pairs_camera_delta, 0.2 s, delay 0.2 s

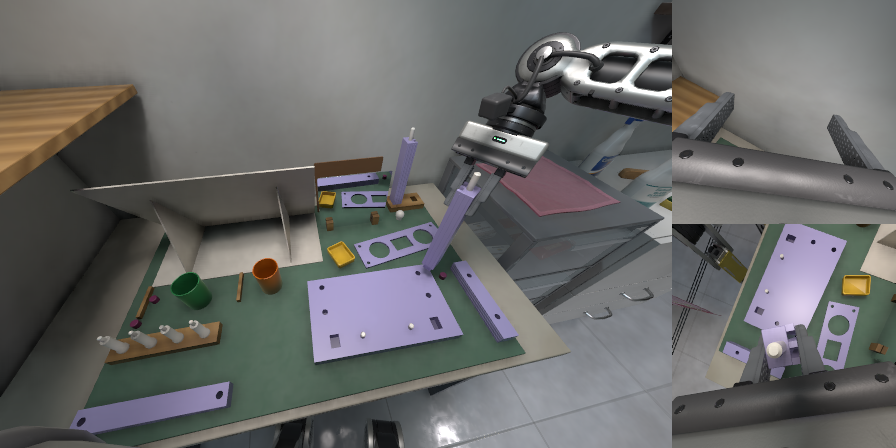R 216 -34 387, -35 85 39, -71 -51 49, 28. L -169 -468 129, -44 -24 86, 87 -36 34, 110. Base. Head 5 46. Camera 510, 0 -69 -72

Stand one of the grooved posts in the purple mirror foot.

R: position x=-5 y=+53 z=-48 rotation rx=-0.3 ry=-20.8 rz=-21.7 grip=-10 | L: position x=+0 y=+0 z=+0 | base forward=+0 left=+0 turn_left=+0.0
